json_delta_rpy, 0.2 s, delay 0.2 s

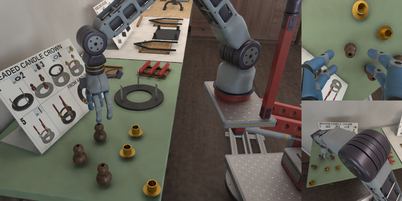R 856 257 129, 0 0 -100, -42 91 0, 67, tips 18 -43 147, 18 40 147, -18 40 147, -18 -40 147. Base. Camera 723 1045 644, -4 -85 -52, -100 5 0

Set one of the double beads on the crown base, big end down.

{"arm": {"rotation": {"roll": 0.0, "pitch": -0.3, "yaw": 0.1}, "grip": 0.53, "thumb": {"thumb_x": 0.0, "thumb_y": 3.2, "thumb_z": 0.0}, "index": {"index_x": 0.0, "index_y": -0.9, "index_z": 0.0}, "middle": {"middle_x": 0.0, "middle_y": -0.9, "middle_z": 0.0}, "ring": {"ring_x": 0.0, "ring_y": 0.5, "ring_z": 0.6}}}
